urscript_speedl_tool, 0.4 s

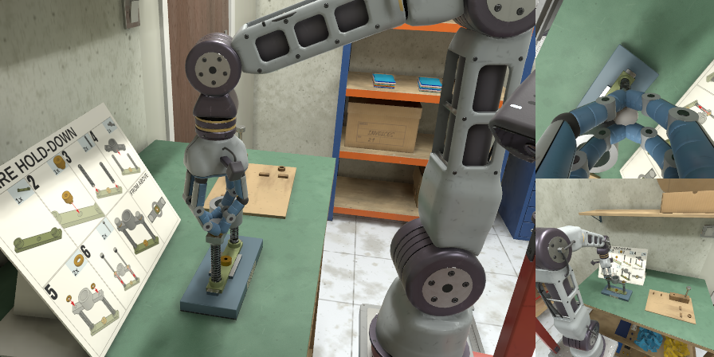R -71 379 655, -1 100 2, -89 0 -45, 0, tips 19 -3 145, 18 6 146, -18 5 145, -18 -4 145. Base. Camera 533, 1 42 91, 100 -3 0

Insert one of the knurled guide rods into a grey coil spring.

speedl(in_tool([0.001, -0.001, 0.000, 0.05, -0.02, 2.05]), a=5)
rq_move(254)
set_thumb([0.000, 0.000, 0.000])
set_index([0.000, 0.000, 0.000])
set_middle([0.000, 0.000, 0.000])
set_ring([0.000, 0.000, 0.000])
set_base([0.000, 0.000, 0.000])
